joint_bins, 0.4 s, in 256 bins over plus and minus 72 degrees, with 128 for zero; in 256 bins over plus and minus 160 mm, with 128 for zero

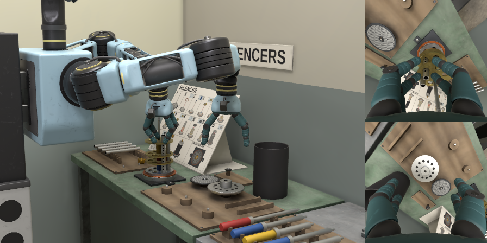R joints 107 38 -107 95 -77 83 94, 499 -155 168, 0 0 -100, -76 65 0, 107, tips 19 -61 131, 19 62 131, -19 61 131, -19 -61 131. L joints 106 27 -106 115 91 -84 40, 408 72 144, 14 14 -98, -70 71 0, 20, tips 19 18 131, 19 -18 131, -19 -18 131, -19 18 131. Torso joints 661. Base. Camera -359 -1374 502, 50 85 -18, 86 -51 0

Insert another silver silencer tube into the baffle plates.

128 128 128 128 128 128 128 243 128 128 128 128 128 128 128 128 128 128 128 128 135 126 139 130 140 119 132 45 128 128 128 128 128 128 128 128 128 128 128 128 128 128 128 128
